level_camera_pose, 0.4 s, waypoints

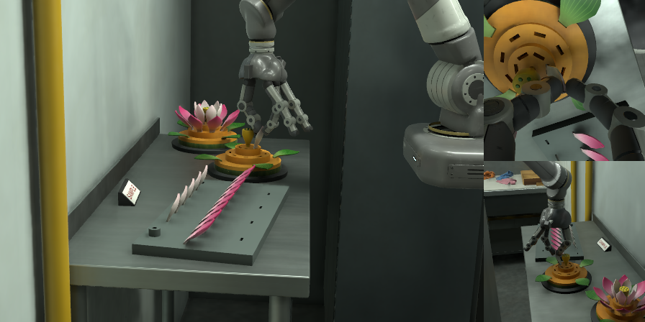R 60 401 1921, 4 100 -3, 81 -5 -58, 2, tips 0 -14 176, 30 109 170, 0 11 179, -30 108 169. Base. Camera 527, 1 25 97, 100 -2 0
R515600730504600497581495442002t500500500i500500500m500500500r500500500 B500500500

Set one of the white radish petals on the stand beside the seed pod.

R516597729504600497581495442014t500493499i500507495m500507499r500508495
